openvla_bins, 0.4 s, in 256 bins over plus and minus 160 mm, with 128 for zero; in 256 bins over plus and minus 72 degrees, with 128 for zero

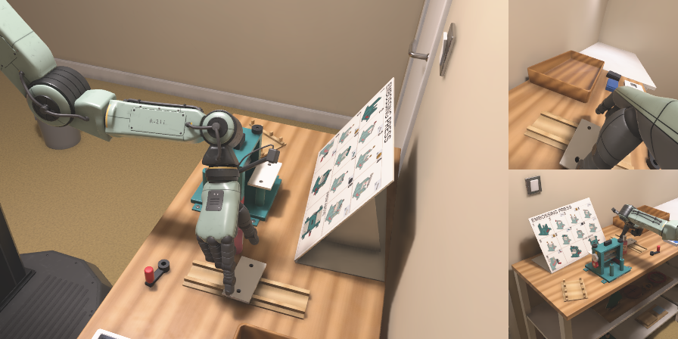R -25 182 924, 27 83 49, -34 56 -75, 82, tips 20 -13 147, 19 123 149, 8 53 90, -13 48 79. Camera 774, 5 -79 -61

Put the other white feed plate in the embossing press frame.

128 132 131 128 128 128 180 128 128 128 128 128 128 128 128 128 128 128 128
